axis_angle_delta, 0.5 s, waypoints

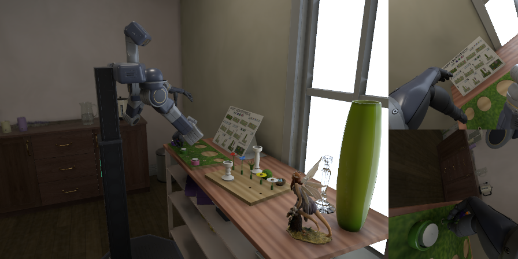R 354 263 54, 30 33 -89, -67 74 5, 3, tips 15 37 125, 24 56 125, 6 54 126, -10 43 56, -22 42 51. L 401 301 333, 34 -4 -94, -93 11 -35, 96, tips 15 12 123, 21 -106 124, 4 -106 125, -13 -107 122, -28 -104 102. Base. Camera -206 -1472 638, 35 90 -25, 93 -36 -2

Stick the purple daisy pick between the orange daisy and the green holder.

right position: 0.0 0.2 -0.5; rotation: 0.67 -0.54 0.51 0.1; gripper: 0.0; thumb: 0.1 1.3 -0.4; index: -0.2 -0.8 -0.3; middle: 0.0 -0.5 -0.2; ring: 0.0 0.0 0.0; little: 0.1 -0.1 0.1
left position: 0.0 0.0 0.0; rotation: -0.92 0.38 0.06 0.3
base: 0.0 0.0 0.0
